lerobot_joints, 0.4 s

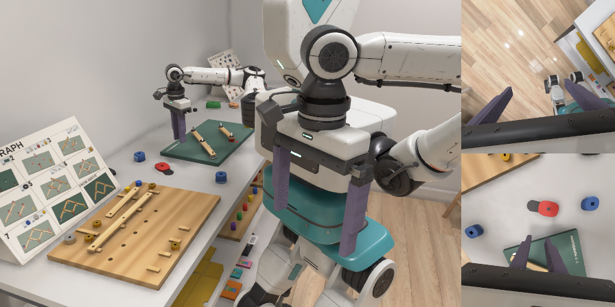R joints 85 130 -77 109 -85 98 -25, 136 -615 898, -1 -1 -100, 8 -100 0, 32. L joints -9 138 37 105 -38 94 -143, 349 269 1106, 0 0 -100, 0 -100 0, 128. Torso joints 270. Base. Camera 706 571 1442, -51 -74 -43, -82 57 -2
{"right_j1.pos": 85.4, "right_j2.pos": 130.0, "right_j3.pos": -77.2, "right_j4.pos": 108.8, "right_j5.pos": -84.6, "right_j6.pos": 98.2, "right_j7.pos": -25.4, "right_grip.pos": 25, "left_j1.pos": -9.1, "left_j2.pos": 138.3, "left_j3.pos": 36.8, "left_j4.pos": 104.7, "left_j5.pos": -38.5, "left_j6.pos": 94.1, "left_j7.pos": -143.0, "left_grip.pos": 100, "t1.pos": 269.7, "forward.pos": 0.0, "left.pos": 0.0, "turn_left.pos": 0.0}

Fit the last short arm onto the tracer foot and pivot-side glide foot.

{"right_j1.pos": 85.2, "right_j2.pos": 113.8, "right_j3.pos": -75.7, "right_j4.pos": 112.7, "right_j5.pos": -84.6, "right_j6.pos": 98.2, "right_j7.pos": -15.0, "right_grip.pos": 25, "left_j1.pos": -9.1, "left_j2.pos": 138.2, "left_j3.pos": 36.7, "left_j4.pos": 105.2, "left_j5.pos": -38.6, "left_j6.pos": 93.6, "left_j7.pos": -142.8, "left_grip.pos": 100, "t1.pos": 272.8, "forward.pos": -0.3, "left.pos": 0.0, "turn_left.pos": 0.0}
